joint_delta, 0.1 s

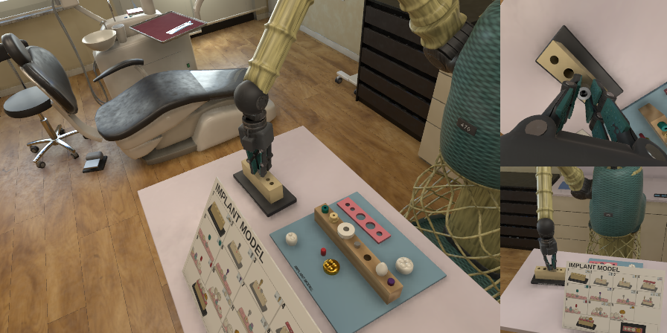R joints 143 9 11 104 -20 -43 161, 741 -192 102, 0 1 -100, -61 80 1, 19. Torso joints 584. Base. Camera 982 545 794, -20 -72 -66, -92 37 -12

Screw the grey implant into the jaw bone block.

R499490494499514501540491 T501 B500500500
